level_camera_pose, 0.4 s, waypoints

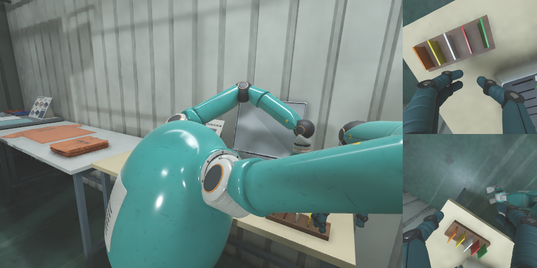R 364 356 478, 0 100 0, -99 0 -11, 96, tips 0 -57 146, 12 56 147, -12 56 147. L 380 406 756, 0 100 -4, -54 4 84, 24, tips 0 21 145, 12 -20 146, -12 -20 147. Base. Camera 511, 0 25 97, 100 -1 0
R591589370500600500401500489096t500500500i500500500m500500500 L595602439500600496446504584024t500500500i500500500m500500500 B500500500

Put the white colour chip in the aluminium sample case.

R591590370500600500401500489097t500499500i500501500 L591604424500600499423501564025m500499500
